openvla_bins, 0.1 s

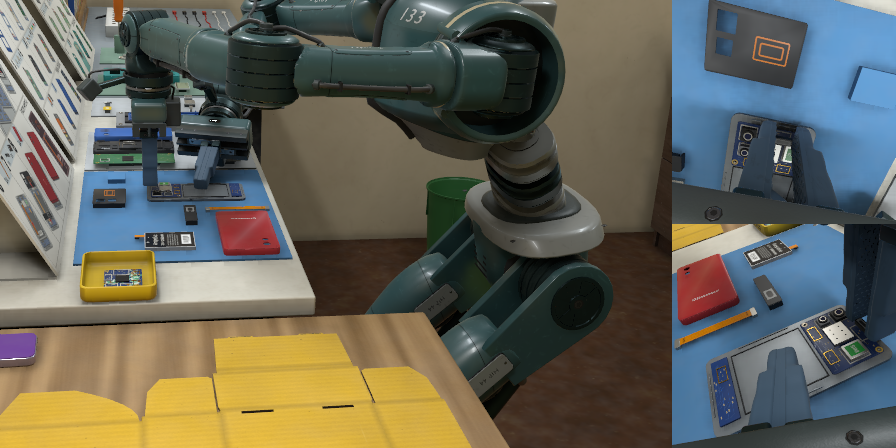R -200 -66 1521, -12 71 -69, -99 -9 7, 0. L -272 -72 1498, -5 93 35, -18 -35 92, 14. Base. Camera 487, 5 -94 -34

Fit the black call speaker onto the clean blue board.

128 128 128 128 128 128 0 128 130 128 130 127 133 29 128 128 128
